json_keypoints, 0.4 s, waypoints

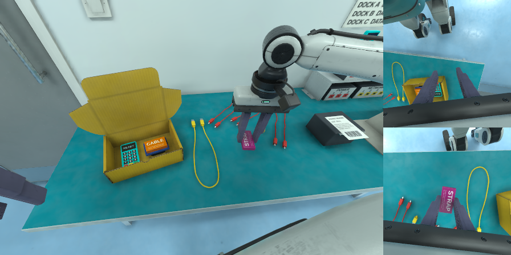R 378 -293 119, -1 -1 -100, 39 92 -1, 34. L 316 197 232, 6 -14 -99, 0 99 -14, 50. Base. Head -20 46. Camera 146 -28 485, 65 -24 -72, -34 -94 0
{"right": {"points": [379.5, -291.4, 239.4, 367.8, -317.3, 119.8, 388.9, -267.7, 119.1]}, "left": {"points": [309.5, 213.6, 351.0, 316.2, 231.5, 227.6, 316.2, 162.6, 237.2]}, "base": [0.0, 0.0, 0.000], "head": [-0.350, 0.804]}

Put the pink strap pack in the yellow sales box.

{"right": {"points": [445.2, -169.2, 239.2, 440.9, -189.6, 119.2, 449.7, -149.4, 119.2]}, "left": {"points": [309.6, 213.8, 350.7, 316.2, 231.5, 227.2, 316.2, 162.6, 236.9]}, "base": [-0.2, 0.1, 0.000]}
